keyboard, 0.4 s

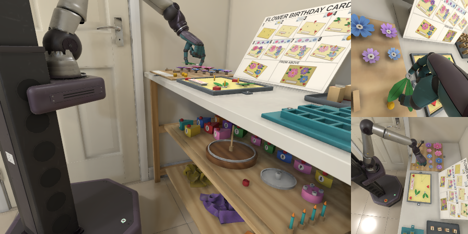R 84 50 953, -5 100 3, 94 6 -33, 32, tips 15 14 124, 15 79 126, 7 44 71, -10 41 63, -21 39 57. Base. Camera 901, 0 31 95, 100 0 0

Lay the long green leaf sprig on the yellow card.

> d26 s60 e26 x15
